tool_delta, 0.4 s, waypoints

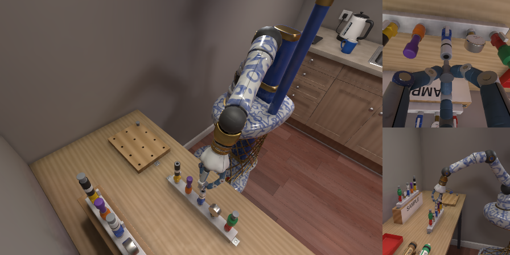R 87 606 336, -21 94 -26, 40 -17 -90, 12, tips 0 -14 146, 14 7 146, -10 6 146. Base. Camera 1587, 5 71 70, 100 -7 0

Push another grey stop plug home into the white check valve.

R498499500505512500488t500511495i487489492m511493494 B500500500
